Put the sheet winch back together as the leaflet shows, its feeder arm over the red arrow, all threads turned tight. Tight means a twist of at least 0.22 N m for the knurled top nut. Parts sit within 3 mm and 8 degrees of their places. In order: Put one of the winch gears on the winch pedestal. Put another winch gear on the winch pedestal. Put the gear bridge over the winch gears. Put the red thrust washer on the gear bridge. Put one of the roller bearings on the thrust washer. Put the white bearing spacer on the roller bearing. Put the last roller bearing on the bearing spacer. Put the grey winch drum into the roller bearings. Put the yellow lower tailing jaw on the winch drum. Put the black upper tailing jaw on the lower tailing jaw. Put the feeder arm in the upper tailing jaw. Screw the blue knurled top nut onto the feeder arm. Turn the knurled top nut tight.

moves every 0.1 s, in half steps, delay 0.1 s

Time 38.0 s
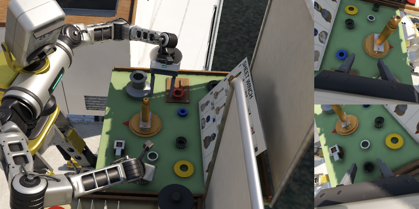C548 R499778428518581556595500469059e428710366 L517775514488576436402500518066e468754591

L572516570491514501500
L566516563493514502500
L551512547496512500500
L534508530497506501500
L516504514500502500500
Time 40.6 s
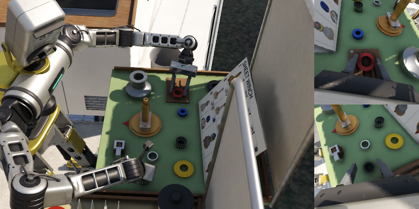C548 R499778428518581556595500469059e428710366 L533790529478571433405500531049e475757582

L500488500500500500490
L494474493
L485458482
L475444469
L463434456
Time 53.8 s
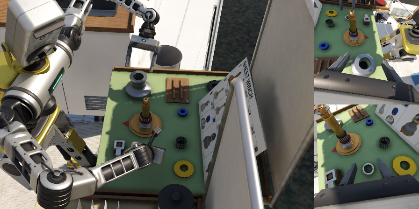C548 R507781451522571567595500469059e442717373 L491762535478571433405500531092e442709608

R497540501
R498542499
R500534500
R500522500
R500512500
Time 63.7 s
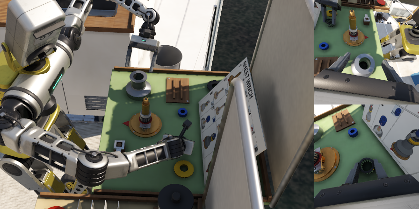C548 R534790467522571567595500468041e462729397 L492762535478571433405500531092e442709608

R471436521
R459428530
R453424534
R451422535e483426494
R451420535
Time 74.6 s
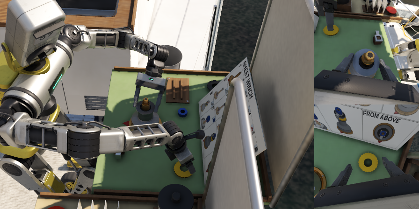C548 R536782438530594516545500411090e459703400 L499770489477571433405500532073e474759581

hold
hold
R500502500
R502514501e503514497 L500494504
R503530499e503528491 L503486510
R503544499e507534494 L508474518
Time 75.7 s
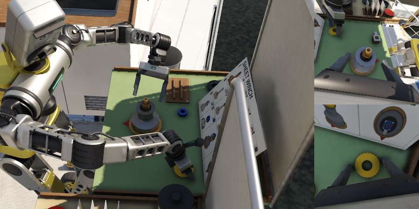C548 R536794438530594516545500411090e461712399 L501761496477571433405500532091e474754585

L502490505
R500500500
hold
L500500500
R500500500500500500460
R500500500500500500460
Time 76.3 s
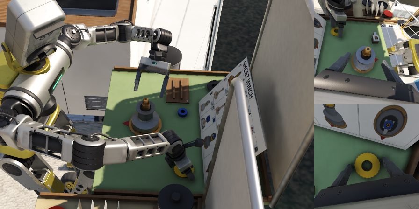C548 R536794438530594515545500411090e461713398 L501758498477571433405500532091e475752585

R500500500500500500460
R500500500500500500490
R500498500500500500490 L502500501500498500500
R500492500500500500490 L508504507503494499500
R499484502 L517506517503488499500
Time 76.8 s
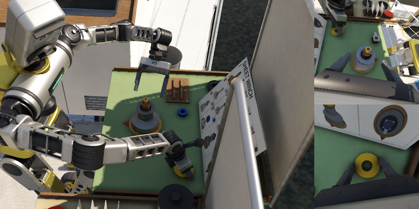C548 R536794438530594515545500411073e461713398 L502758498478571433405500531091e474752585

R491468512500496500500 L532510529505480498500
R482454525500492500500 L543514539509472499500
R471440543500488500500 L548518548509466499500
R462436556500484500500 L551518551509464499500
R458432566500480500500 L553518552511464500500
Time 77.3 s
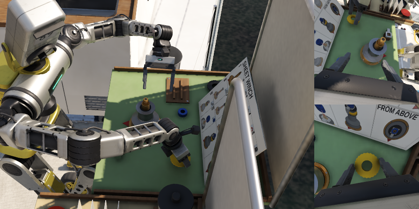C548 R531782445529594518551500414073e459706398 L512762508495575434400500507091e470750591

R456432567500480500500 L554518550511464500500
R456432567500480500500 L553520552511464500500
R456432567499480502500 L553518554510464502500
R456432567499480502500 L553518552510464502500
R457432565500480500500 L553518552510464502500
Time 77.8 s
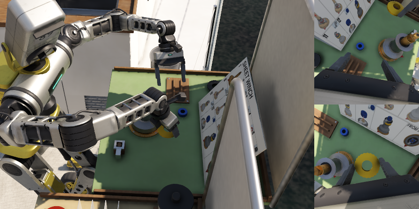C548 R519763463526594522566500425073e456695401 L527767522515581444404500473091e466746596

R454438566500480500500e491464524 L555518546509464503500
R453446570502480501500e493468530 L559518537509464503500
R451468574502480501500 L564518528509464503500
R451490574500482500500 L566518523509464505500
R457508563500484500500 L567518521509464505500
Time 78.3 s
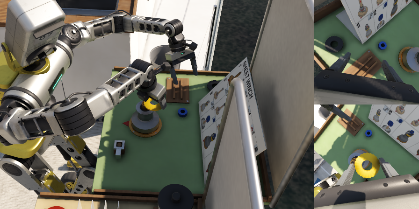C548 R506750482521594527579500439073e454686408 L543772533529586459418500443091e469746594

R469518550500488500500 L568518519509464505500
R481520527 L568518519508464507500
R492512510502498501500 L568518519506464507500
R499506502 L568518519506464507500
L566518518506464507500
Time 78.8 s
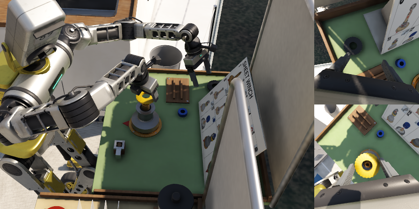C548 R500754491519594528583500445073e456686414 L560776537534590474439500421091e479747582

L566516518505466508500
L560514516504468508500
L545512512502476505500
L529508509501484503500
L515502506502492501500
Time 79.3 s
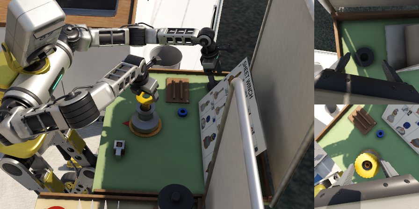C548 R500754491519594529583500445073e456686414 L576781542532594488465500406091e490744567

hold
L500500500
hold
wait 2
R498502499
R498506499
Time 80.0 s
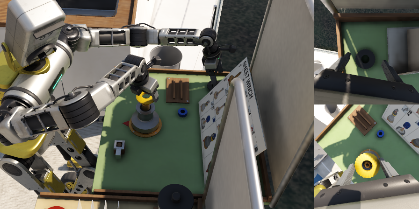C548 R500754491519594529583500445073e456686414 L578781543532594490469500405091e491743565

R498514499
R498524499
R500530500
R500532500
R500532500
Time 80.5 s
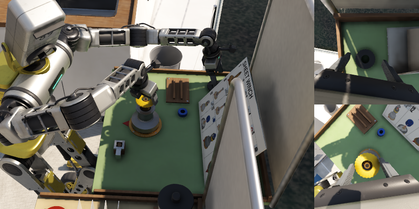C548 R500759491519594529583500445073e457688414 L577781543532594489469500405091e491743565

R500530500
R500526500
R501522498
R500516500
R500510500
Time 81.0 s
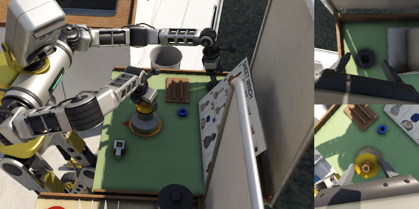C548 R500766491519594529583500445073e459691415 L577781543532594489469500405091e491743565

hold
hold
hold
R500500500498498499517
hold
R500500500500500500500
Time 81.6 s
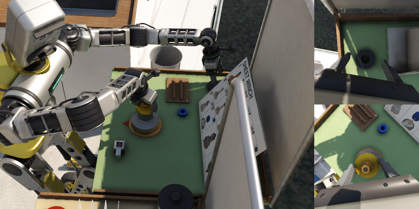C548 R500768491519594528584500445077e459691415 L577781543532594489469500405091e491743565

hold
R500496500 L500508500
R500488500 L498522499
R500474500 L497538501
R500460500 L497548501
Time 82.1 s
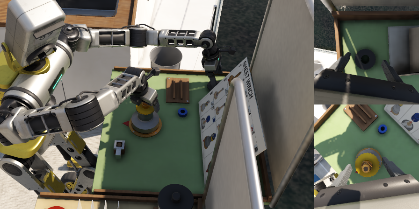C548 R500766491519594528584500445090e459691415 L577784542532594489469500405091e490744565

R500454500 L497546501
R500452500 L500530500
R500458500 L500514500
R500468500e491484501
R500484500
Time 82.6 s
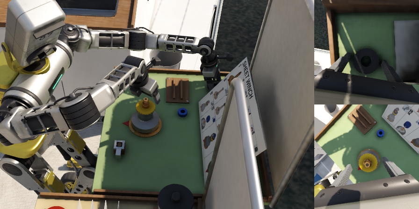C548 R500755491519594529584500445090e457687413 L577792543532594489469500405091e489747565

R500494500
hold
hold
hold
L500500500500500500460
L500500500500500500460
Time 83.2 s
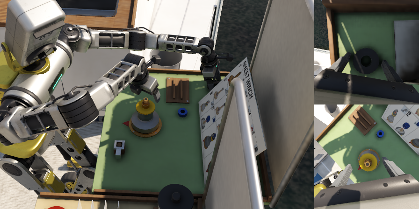C548 R500753491519594528584500445090e456686414 L577793543532594489469500405091e489747565

L500500500500500500460
L500500500500500500490
R500500494500498500466 L500496500500500500490
R499500478497496501500 L500490500500500500490
R500500455497494503500 L493478497500496500500
R498500431494490504500 L478466492500492500500
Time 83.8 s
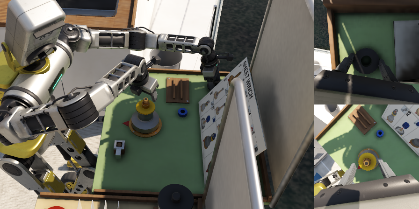C548 R500753490519594528584500446064e455686412 L577792543532594489469500405073e489747565

R499500412492486505500 L459456483500486500500
R498498403492484505500 L439450475500480500500
R498498401490484505500 L426450470500476500500
R498498401490486505500e471506446 L420450468500472500500
R500500404490486503500e471506451 L420448468499472502500e487504519
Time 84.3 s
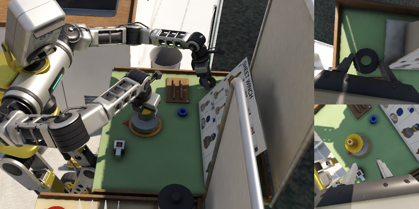C548 R500752466511597523590500457056e451689396 L564780538534594495483501401073e485747575

R501500406490486503500e472510455 L418448467499472502500
R500500421492488504500e477510466 L418448467499472502500
R499498444495492502500 L420448468499472502500e504476508
R501498468496496500500 L420448468499472502500e507456511
L418448467499472502500e510446508
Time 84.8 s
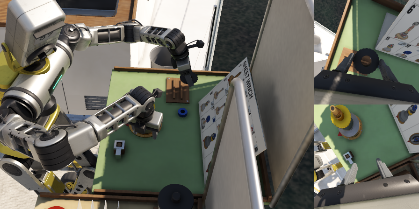C548 R500752444506598518595500468056e444692385 L542766529535594503509500400073e483746578

L418450467499472502500e512444502
L418448467499472502500e515438495
L420450464499472502500e517428489
Re500504500 L421456460499472502500e517416478
L430468448500470500500e520418463
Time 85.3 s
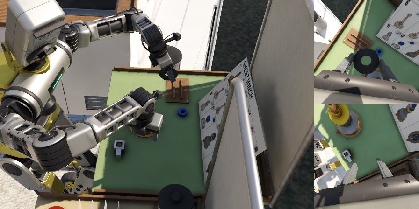C548 R500752442506598516595500469056e443692385 L520752520533594512535500406073e486729578

L442482433500470500500e525426443
L451498420499472502500e526430424
L457508414499474502500e521432416
L465512421500476500500e514442416
L472516436500480500500e508458433
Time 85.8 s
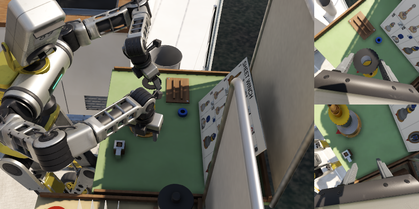C548 R500752442506598516595500469056e443692385 L505749502528594520558500419073e492709562

L482516457497486501500e502472454
R500500500 L492512480e498482482
L498508495e498490495
L500504500500500500500
hold
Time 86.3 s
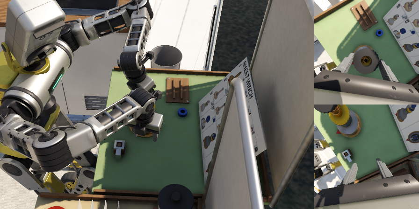C548 R500752442506598516595500469056e443691385 L501752492526594523567500425073e493702551

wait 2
L499502497
L499506497e496490499
L499514497e495486496
L499520497e498492495
L499528497
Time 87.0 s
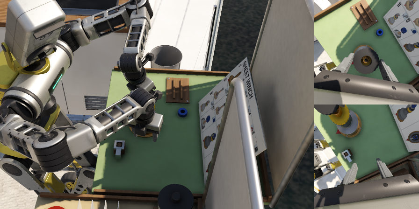C548 R500752442506598516595500469056e443692385 L500754491526594523567500426073e493700550

L499534497
L500534500
L500528500
L500518500
L500510500
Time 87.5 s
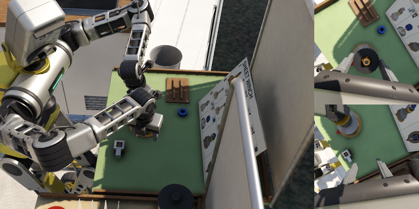C548 R500752442506598516595500469056e443692385 L500762491526594523567500425073e494703550

L500504500
L500502500
hold
hold
L500500500500500500517
hold
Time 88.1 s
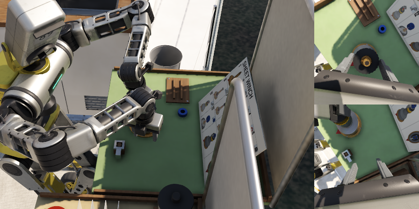C548 R500752442506598516595500469056e443692385 L500764491525594523567500425073e494704550

hold
hold
L500498500
L500490500
R500500500500498500500 L500478500
L502464501
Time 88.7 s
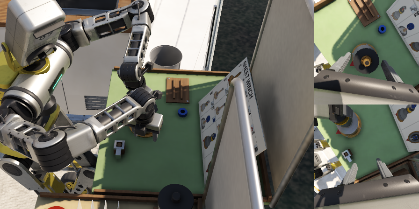C548 R500752442506598516595500469056e443692385 L500763491525594523567500425090e494704550

R497502501 L509454503499498502468
R489510507497498501500 L526460510496496505500
R480520514495494502500 L544478519493492506500
R465536525492488504500 L561508525490490509500
R449550534490484503500 L569534528487488512500
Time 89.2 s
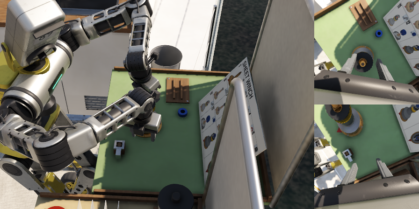C548 R497754444505599515596500471056e444692385 L506754493522595521569500428058e492701554

R440558540489482502500 L569552528487486512500
R437560543489480502500 L567564525487486512500
R438560541489482502500e525498535 L566568524485486512500
R443554539489484502500e525494541 L564568524485486512500
R457540529491486501500 L562564523486486510500
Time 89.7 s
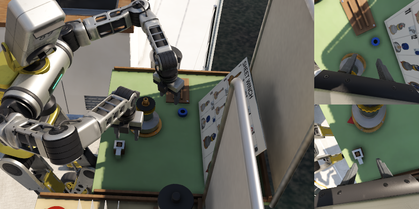C548 R483768453501600506599500486056e449692391 L522766499509599512577500436058e493712561

R472526517496490500500 L558558522486488508500
R486512508497496501500 L544544514490492505500
L527528508492494504500
L514514503
hold
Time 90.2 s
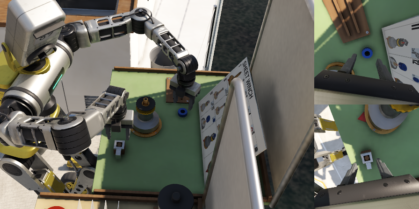C548 R475776459500600500600500495056e452692397 L537782505500600500583500445058e494721562

R500500500
hold
R500502500
R500514500
R500530500
R500546500
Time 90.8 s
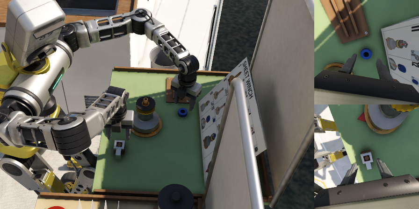C548 R475776459500600500600500495056e453692397 L538782505500600500584500445058e494721562

R502550501
R502538501
R502520501
R500508500
hold
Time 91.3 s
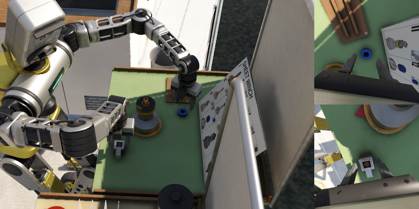C548 R475787459500600500600500495056e456697399 L538782505500600500584500445058e494721562

hold
R500500500500500500460
R500500500500500500460
R500500500500500500460
R500500500500500500490
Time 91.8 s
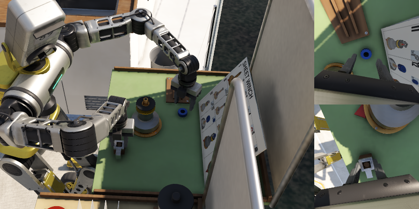C548 R475787459500600500600500495037e456698399 L538782505500600500584500445058e494721562

R500498500500500500490
R500492500500500500490
R500484500
R502472501500504500500
R505464504500510500500
R510462512500518500500
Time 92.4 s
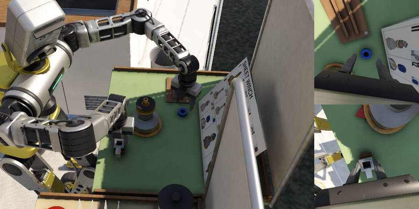C548 R475785459500600500600500495037e455696398 L538782505500600500584500445058e494721562

R515464518500526500500e496476516
R516466521500532500500e499476521
R518466521500534500500e501480522
R518468521500536500500e501482522
R519468522500536500500e500482523
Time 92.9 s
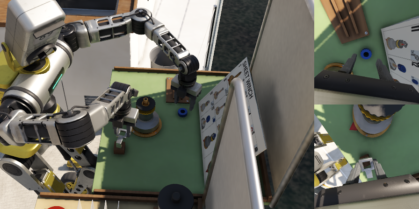C548 R479774463500600500595500470037e455691402 L538782505500600500584500445058e494721562

R519468524500534500500
R519468522500534500500
R519468522501536498500
R518468521501536498500
R518468521500534500500
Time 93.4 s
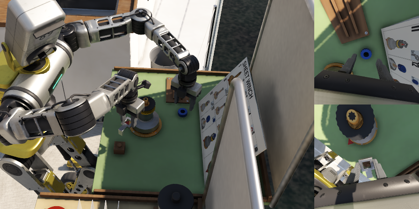C548 R484766470500600500580500439037e455686409 L538782505500600500584500445058e494721562

R519466522500534500500
R519468524500536500500
R517468523500536500500
R519468522500534500500
R519468522500534500500
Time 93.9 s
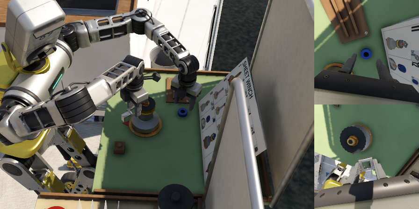C548 R489758475500600500558500418037e454682416 L538782505500600500584500445058e494721562

R519468522500536500500
R519472522500536500500
R521482525500534500500
R522494527500534500500
R524504528500536500500e505504543
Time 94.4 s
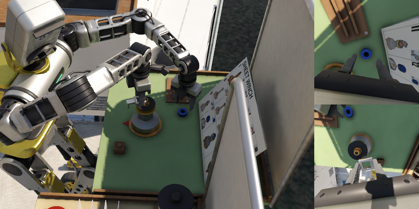C548 R494750481500600500528500404037e454680424 L538782505500600500584500445058e494721562

R524512528500534500500e505508543
R521516525500528500500
R516518519500520500500
R509514510501512498500
R503510503
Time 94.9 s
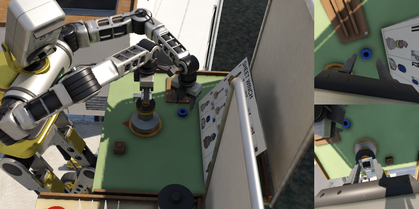C548 R500752489500600500498500400037e456683434 L538782505500600500584500445058e494721562

R500506500
hold
R500500500499500502500
hold
hold
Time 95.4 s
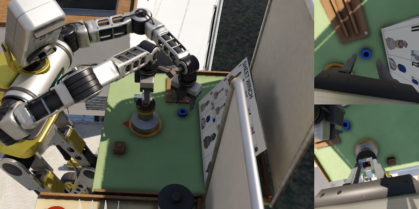C548 R501754489500600500495500400037e457684435 L538782505500600500584500445058e494721562

R497502501
R495506502
R492510504
R493516502
R497520501
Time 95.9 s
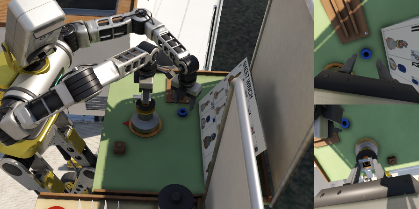C548 R500756490500600500495500400037e457684435 L538782505500600500584500445058e494721562

R500520500
R500520500
R500518500
R500514500
R500508500
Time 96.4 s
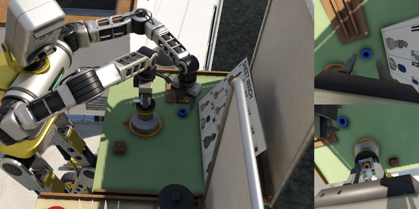C548 R500761490500600500495500400037e458686435 L538782505500600500584500445058e494721562

hold
hold
hold
R500500500500500500519
hold
hold
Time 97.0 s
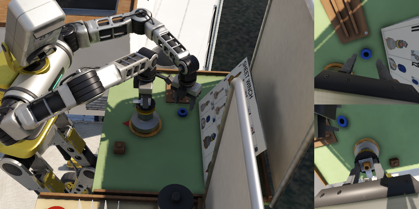C548 R500762490500600500495500400051e458686435 L538782505500600500584500445058e494721562

hold
R500496500 L500504500
R500488500 L498514499
R500476500 L497528501
R500464500 L497542501e501508498
